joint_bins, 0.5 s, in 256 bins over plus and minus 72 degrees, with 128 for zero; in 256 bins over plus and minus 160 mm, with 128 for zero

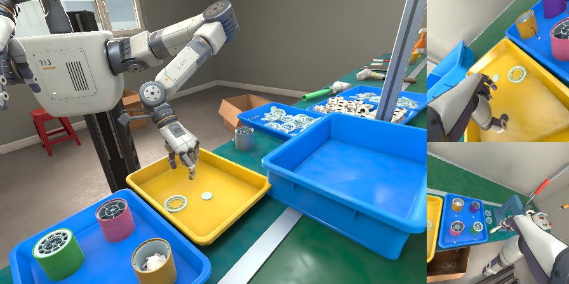R joints 108 7 -77 93 -109 101 -98, 515 78 310, 0 0 -100, 100 0 0, 96, tips 15 -12 123, 21 106 124, 4 106 125, -13 107 122, -28 104 102. L joints -52 116 27 132 43 -69 115, 447 349 37, 0 0 -100, -81 -59 0, 42, tips 15 -8 117, 15 -86 119, 6 -43 75, -10 -40 66, -21 -39 59. Torso joints 568. Base. Camera 983 382 398, -88 10 -46, 15 99 -8

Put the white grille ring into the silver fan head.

128 128 128 128 128 128 128 255 128 128 128 128 128 128 128 128 128 128 128 128 128 128 128 125 142 130 118 135 135 132 111 128 128 128 128 128 128 128 128 128 128 128 128 128 128 128 128 128 128 128
